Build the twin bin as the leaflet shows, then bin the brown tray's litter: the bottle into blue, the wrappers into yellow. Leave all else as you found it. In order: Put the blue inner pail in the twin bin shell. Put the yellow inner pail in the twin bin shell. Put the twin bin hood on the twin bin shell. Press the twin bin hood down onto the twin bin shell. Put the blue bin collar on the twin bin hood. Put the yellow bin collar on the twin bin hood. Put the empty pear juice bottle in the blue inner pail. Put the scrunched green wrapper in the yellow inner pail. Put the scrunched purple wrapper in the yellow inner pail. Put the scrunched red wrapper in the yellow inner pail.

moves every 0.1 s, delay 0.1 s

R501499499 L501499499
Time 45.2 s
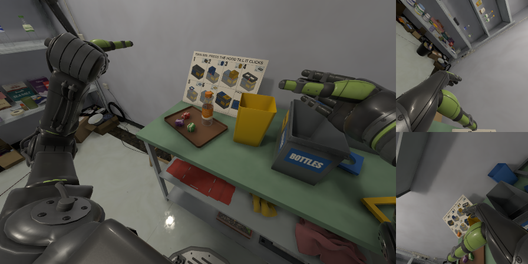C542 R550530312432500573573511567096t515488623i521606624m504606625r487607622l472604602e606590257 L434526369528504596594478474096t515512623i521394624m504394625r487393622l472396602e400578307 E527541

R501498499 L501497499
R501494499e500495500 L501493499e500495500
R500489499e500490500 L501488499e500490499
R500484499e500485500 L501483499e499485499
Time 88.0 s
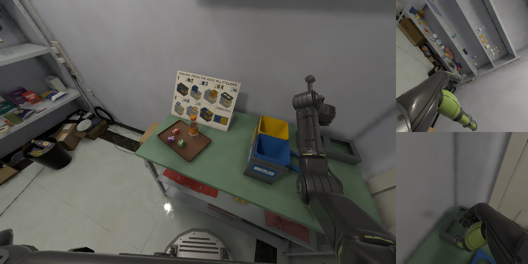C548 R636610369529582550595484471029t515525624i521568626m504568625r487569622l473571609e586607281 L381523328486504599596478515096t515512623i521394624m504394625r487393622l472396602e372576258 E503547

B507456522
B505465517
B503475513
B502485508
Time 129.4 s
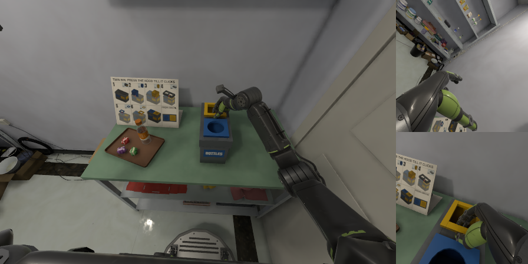C548 R522614376456590504506498600012t515531624i523559625m506559625r490543555l478542550e578605290 L381524328486504599596478515096t515512623i523394624m506394625r490460570l479461564e376576257 E503547

Rt500499500i500501500m500501500 L506518509498510504500t500487501i501514501m500512500
R501502499t500497500i499503500m500503500 L508526512497514506500t500487500i501511500m500512500l500500499
R501500499t499496500i499503500m500504500 L509528513497516507500t500495500i500504500m500510500
R502486497500501500500 L509530515496517507500t500494500i500504500m500505500
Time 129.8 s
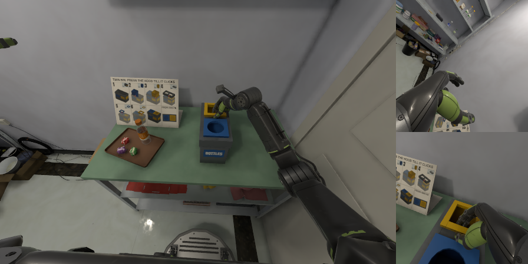C548 R522614376456590504506498600015t516531624i524561625m506560625r490543555l478542550e578605290 L383531332499507600599483502074t515498624i524411626m506407625r490460566l479460560e378586254 E503547

R507470493501502502500i500502500 L509530515496517506500t500497500i499500500m501500500
R521467482502507506500t500500501i500503500m500502500r500499502l500499501 L510529515497517506500t500490500i500504500m500502500r500500499l500500499
R536474471503512509500i501503500m500502500r500498506l501498505 L511529514497517507500t500499500i500499500m500501500r499500500l501500500
R543480465503514511500m500502500r500499504l500498504 L511529514497517507500t500491500i500505500m500506500r500500499l500500499
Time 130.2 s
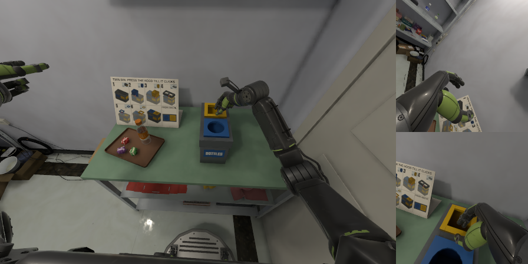C548 R526605372453588507511498599022t515527624i523564625m506564625r490543556l478542551e581604289 L388545339524514596597492477064t515492624i523414626m506412625r490460566l478461560e384601249 E503547

R544482464503514512500r500499507l501498505 L510528515497517507500t500503500i500500499m500501500r500500501l500501500
R543484464503515512500l500500503 L509529516497517507500i500500499e500505485
R542484464503515511500r500499505l500501503 L509530517496517507500i500498500
R542484464503514511500r500500502l501500502 L510530517496518507500t500502500l501500500
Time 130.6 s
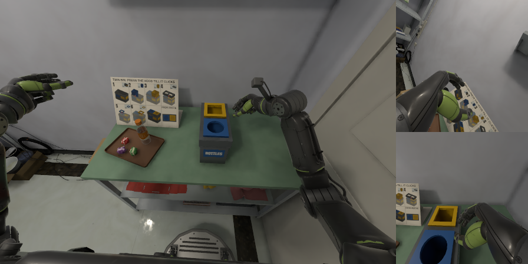C548 R544597359442578523533496594023t515528625i524566625m506566625r490540564l478539557e593612275 L392558346546522586588500453059t515490624i524416625m506415625r490460566l478461559e386606243 E503547

R542484465503514512500r500500501l501499502 L511530517496518507500
R536486470503512510500 L511530517496517506500
R528489477502509507500 L511530517496517507500
R515494488501505504500 L511529518496517507500
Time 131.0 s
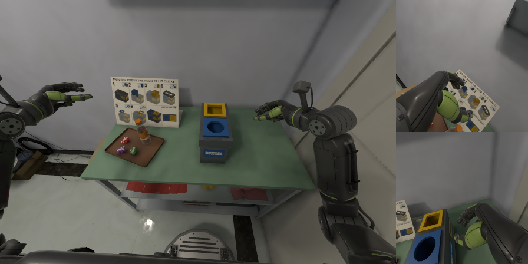C548 R561590346437567540552498585023t515528625i524566625m506566625r490540566l479539559e601617261 L397572354564532570573504432062t515492624i523415625m506415625r490460566l479461559e383603240 E503547

R505498496 L511529518496517507500
L511530518496517507500
L511529518497518507500
L512529518497518507500
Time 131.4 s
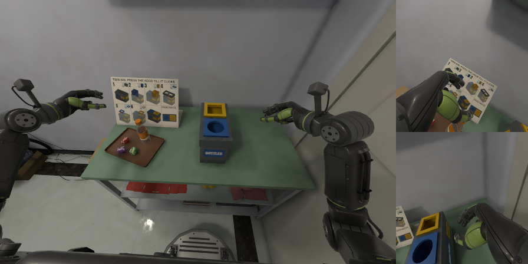C548 R565588343437565543556500583023t515528625i524566625m506566625r490540566l479539559e602617258 L401586361575543550553506415062t515492624i523415625m506415625r490460566l479461559e381598246 E503547

L513528517497517507500
R502499498 L513528517497517508500
L513528518496517508500
L513529518496517508500
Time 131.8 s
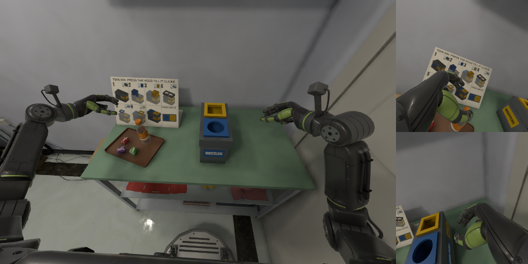C548 R565588343437565543556500583023t515528625i524566625m506566625r490540566l479539559e602617258 L406600368581552527529505404062t515492624i523415625m506415625r490460566l479461559e387599260 E503547

L512527517497517507500
L510522514498514506500
L508516510498510505500
L504508504499505503500
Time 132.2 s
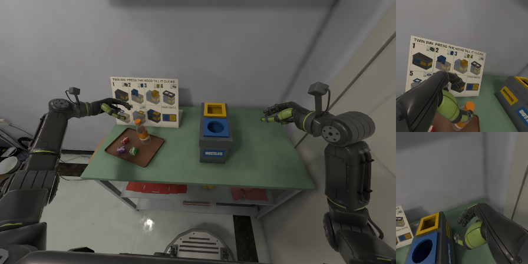C548 R565588343437565543556500583023t515528625i524566625m506566625r490540566l479539559e602617258 L411612374580560504504501400062t515492624i523415625m506415625r490460566l479461559e395595277 E503547

L501501500
L500499498500500501500
hold
L501500499t500495500i500505500m500505500
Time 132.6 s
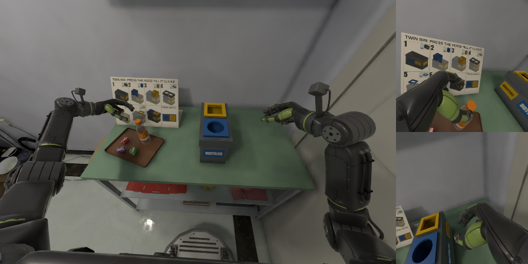C548 R565588343437565543556500583023t515528625i524566625m506566625r490540566l479539559e602617258 L411615376578562500499500400062t515492624i523415625m506415625r490460566l479461559e397593281 E503547

L505508496
L510517492t500495500i500505500m500505500
L514519491t500496500i500505500m500505500
L515517493t500496500i500505500m500505500
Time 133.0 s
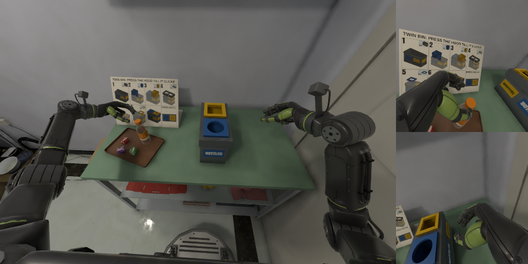C548 R565588343437565543556500583023t515528625i524566625m506566625r490540566l479539559e602617258 L413619374578562500500500400053t515487624i523419625m506420625r490460566l479461559e398596279 E503547

L515513497t500496500i500505500m500505500
L513510499t500496500i500505500m500505500
L509505499t500496500i500505500m500505500
Lt500496500i500505500m500505500
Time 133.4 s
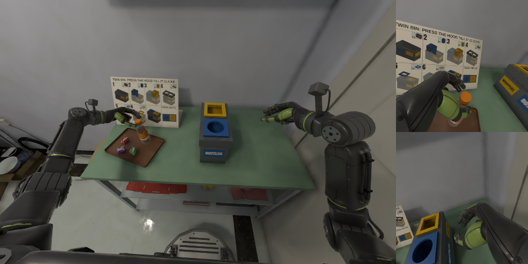C548 R565588343437565543556500583023t515528625i524566625m506566625r490540566l479539559e602617258 L419625373578562500500500400042t515483624i523426625m506426625r490460566l479461559e399601277 E503547

Lt500496500i500505500m500505500
Lt500496500i500505500m500505500
Lt500495500i500505500m500505500
L500499499t500495500i500505500m500505500
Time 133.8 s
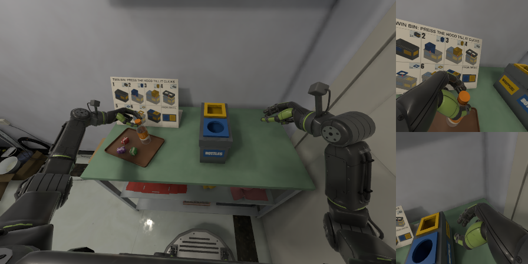C548 R565588343437565543556500583023t515528625i524566625m506566625r490540566l479539559e602617258 L420626373578562500500500400031t515478625i523432625m506432625r490460566l479461559e399602276 E503547

Lt500495500i500505500m500505500
Lt499498500i500501500m500501500
Lt500490498i500504499m500504498r500500499l500500499
Lt501482495i499507497m500507496r500500497l500500498
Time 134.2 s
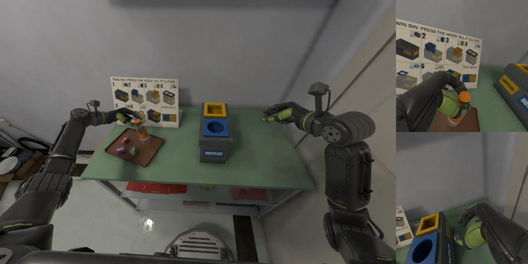C548 R565588343437565543556500583023t515528625i524566625m506566625r490540566l479539559e602617258 L420626373578562500500500400026t515476625i524435626m506435626r490460566l479461559e399602277 E503547

Lt502477493i499510497m500510496l501500497
Li498510497r500500497
Lt502478493i498511497m499511496r500500497l501499497
L501496498r500500497
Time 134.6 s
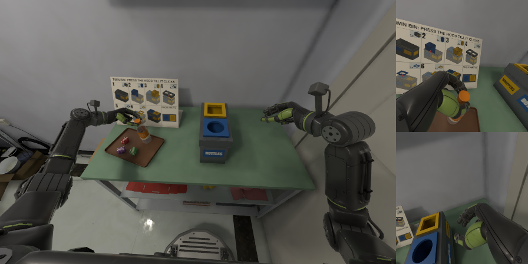C548 R565588343437565543556500583023t515528625i524566625m506566625r490540566l479539559e602617258 L420626373578562500500500400022t516473624i524436625m506436625r490460563l479461556e399602276 E503547

L501482498500499501500r500500497l500500498
L500468499m500511496r500500497l500500498
L500463499
L501468499r500499497l500499498
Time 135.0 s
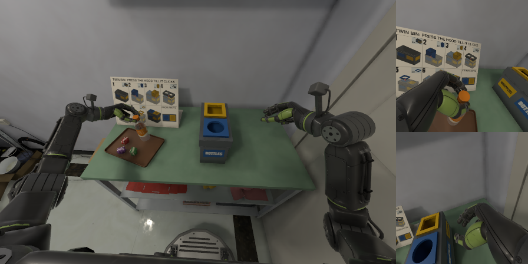C548 R565588343437565543556500583023t515528625i524566625m506566625r490540566l479539559e602617258 L420617373578563500501500400022t516473624i523436625m506436625r490460559l479461553e397600276 E503547

L501481499
hold
hold
Li499512496r499499499l500499499
hold
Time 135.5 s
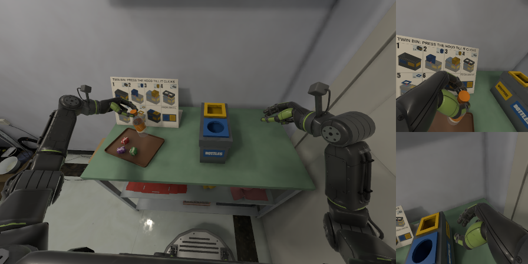C548 R565588343437565543556500583023t515528625i524566625m506566625r490540566l479539559e602617258 L420611373578563500500500400022t516473624i523436625m506436625r490459557l479460552e396597277 E503547

hold
L501498498r500498499l500499500
L501498497
hold
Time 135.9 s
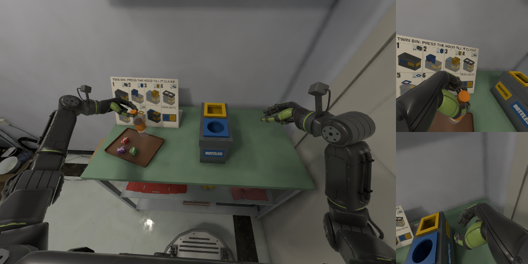C548 R565588343437565543556500583023t515528625i524566625m506566625r490540566l479539559e602617258 L420611373578563500500500400022t516473624i524437625m506436625r490458556l478459551e396597277 E503547

hold
L501498499
hold
L507492498
L518481495500499500500
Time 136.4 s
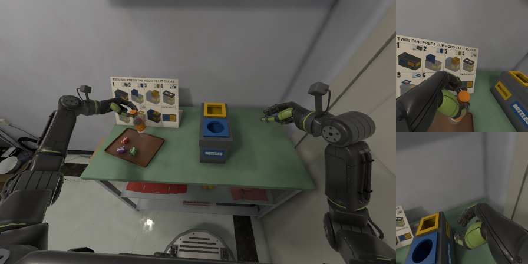C548 R565588343437565543556500583023t515528625i524566625m506566625r490540566l479539559e602617258 L420611373578563500500500400022t516473624i524437625m506436625r490457556l478458551e396597276 E503547

L528471492500497500500
L534465490500496500500
L537463490500496500500
L538462491500496500500
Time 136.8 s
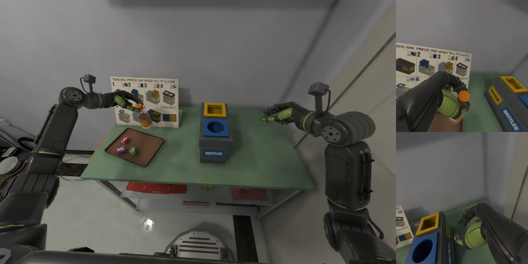C548 R565588343437565543556500583023t515528625i524566625m506566625r490540566l479539559e602617258 L433598370577563503505500400022t516473624i524437625m506436625r490457556l478458551e394597274 E503547

L538462491499496500500e500489509
L537462491499497500500
L537462490500497500500
L537462490500496500500
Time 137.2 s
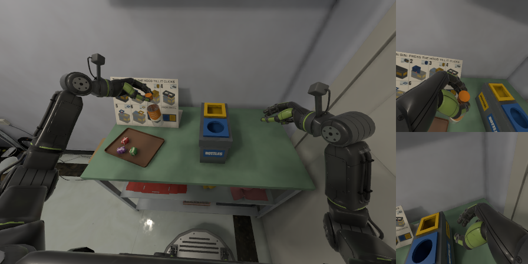C548 R565588343437565543556500583023t515528625i524566625m506566625r490540566l479539559e602617258 L449583368577563507510499401022t516473624i524437625m506436625r490457556l478458551e394593278 E503547

L539464490500496500500
L541468490500496500500
L545474489499495501500
L548481488499495501500
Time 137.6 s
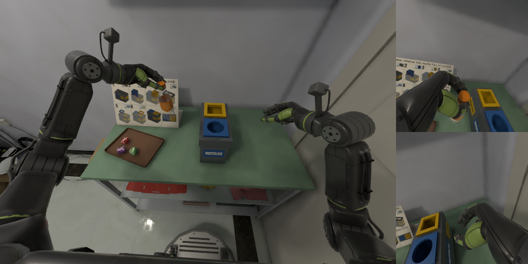C548 R565588343437565543556500583023t515528625i524566625m506566625r490540566l479539559e602617258 L466569364576564512517498401022t516473624i524437625m506436625r490457556l478458551e399589286 E503547

L550489487500495500500
L550497487500495500500
L550503488500495500500
L551505488500495500500
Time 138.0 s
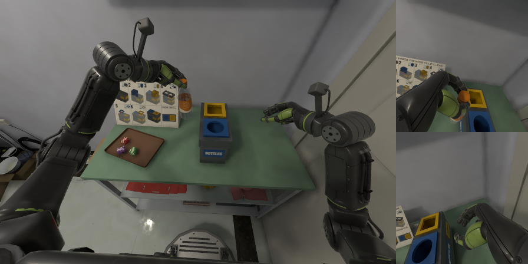C548 R565589343437565543556500583023t515528625i524566625m506566625r490540566l479539559e602617258 L488566360574565517524498403022t516473624i524437625m506436625r490457556l478458551e410586295 E503547

L551506487499495501500
L550506487499495501500
L544505489500495500500
L536505491500496500500e530497508
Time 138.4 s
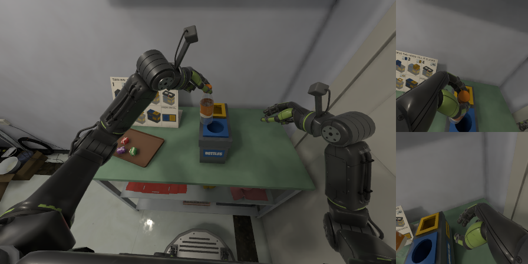C548 R565589343437565543556500583023t515528625i524566625m506566625r490540566l479539559e601617258 L510569356572566522532497405022t516473624i524437625m506436625r490457556l478458551e426587302 E503547

L523503493500497500500
hold
L500499498
hold
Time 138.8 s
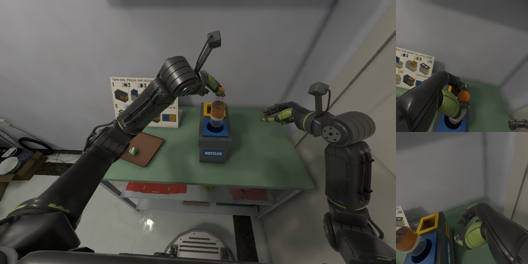C548 R564588343437565543556500583023t515528625i524566625m506566625r490540566l479539559e601617258 L518570355571566525535497406022t516473624i524437625m506436625r490457556l478458551e435586305 E503547

hold
hold
L499499499
L498499499
L497500499
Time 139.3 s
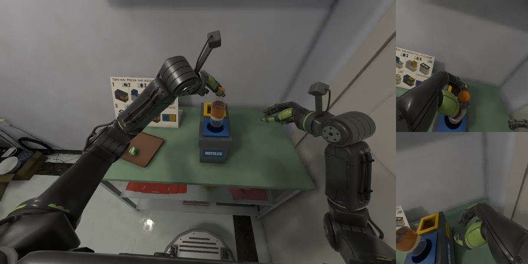C548 R564588343437565543556500583023t515528625i524566625m506566625r490540566l479539559e601617258 L518570355571566524535497406022t516473624i524437625m506436625r490457556l478458551e435586305 E503547

Lt503479493i497512496
L498499499
hold
L499500499
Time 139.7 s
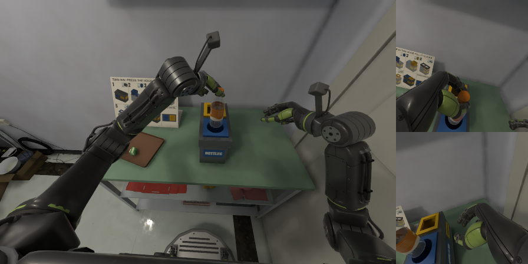C548 R565588343437565543556500583023t515528625i524566625m506566625r490540566l479539559e601617258 L518570355571566524535497406022t516474624i523436625m506437625r490457556l478458551e435586305 E503547

L500511500
L500524500500500501500
L499533500
L499537499
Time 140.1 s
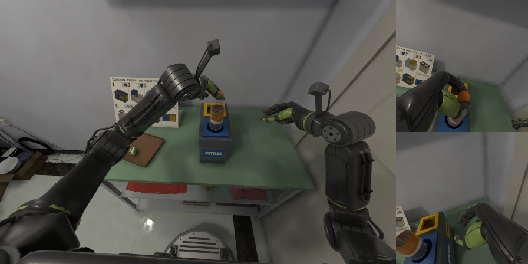C548 R565588343437565543556500583023t515528625i524566625m506566625r490540566l479539559e601617258 L518576355571566524535497406022t517474624i523436625m506437625r490457556l478458551e434589303 E503547

L499542499e490523486
L499544499e489522485
L499542499t500478494
L499539499
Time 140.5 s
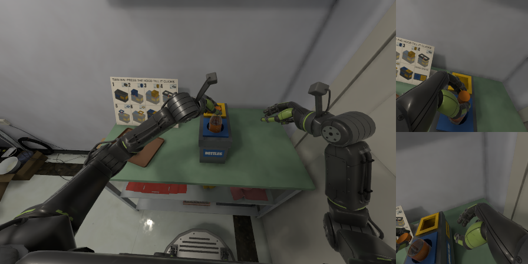C548 R565588343437565543556500583023t515528625i524566625m506566625r490540566l479539559e601617258 L518594355570567524535497406022t517474624i523436625m506437625r490457556l478458551e431599297 E503547

L499533499
L499526499
L499515499
hold
